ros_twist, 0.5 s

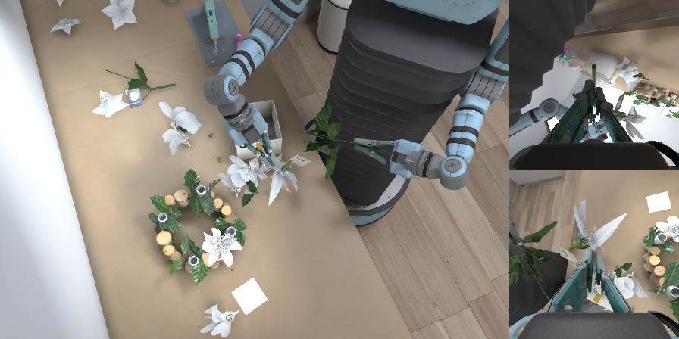R 442 -217 217, 13 54 -83, 76 -60 -27, 4. L 304 -14 191, -18 -89 -41, 85 7 -52, 2. Camera 869 -63 1230, -35 -16 -92, -39 92 -1

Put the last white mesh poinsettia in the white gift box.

right_twist: {linear: {x: -0.039, y: -0.111, z: -0.032}, angular: {x: -0.05, y: 0.17, z: -0.60}}
right_gripper: {position: 0.000}
left_twist: {linear: {x: 0.044, y: 0.038, z: -0.001}, angular: {x: 0.02, y: -0.30, z: -0.10}}
left_gripper: {position: 0.000}
